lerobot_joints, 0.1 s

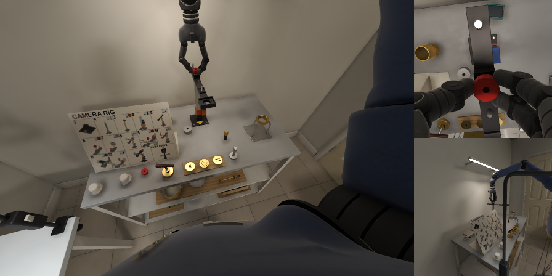R joints 135 18 -133 96 -61 40 -101, 803 -111 343, -1 0 -100, -14 -99 0, 19, tips 0 -20 176, 15 22 178, -15 21 178. Torso joints 630. Base. Camera 131 -21 659, 61 -13 -78, -22 -98 0
{"j1.pos": 135.2, "j2.pos": 18.2, "j3.pos": -133.0, "j4.pos": 95.6, "j5.pos": -60.6, "j6.pos": 39.9, "j7.pos": -100.7, "grip.pos": 13, "thumb_x.pos": 0.0, "thumb_y.pos": -20.4, "thumb_z.pos": 176.2, "index_x.pos": 15.2, "index_y.pos": 21.6, "index_z.pos": 177.9, "middle_x.pos": -15.2, "middle_y.pos": 21.5, "middle_z.pos": 178.0, "t1.pos": 629.7, "forward.pos": 0.0, "left.pos": 0.0, "turn_left.pos": 0.0}

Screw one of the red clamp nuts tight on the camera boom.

{"j1.pos": 133.2, "j2.pos": 19.6, "j3.pos": -129.5, "j4.pos": 95.2, "j5.pos": -64.7, "j6.pos": 37.9, "j7.pos": -77.1, "grip.pos": 3, "thumb_x.pos": 0.0, "thumb_y.pos": 4.5, "thumb_z.pos": 164.5, "index_x.pos": 15.2, "index_y.pos": 0.6, "index_z.pos": 169.4, "middle_x.pos": -15.2, "middle_y.pos": 1.0, "middle_z.pos": 170.4, "t1.pos": 630.4, "forward.pos": 0.0, "left.pos": 0.0, "turn_left.pos": 0.0}
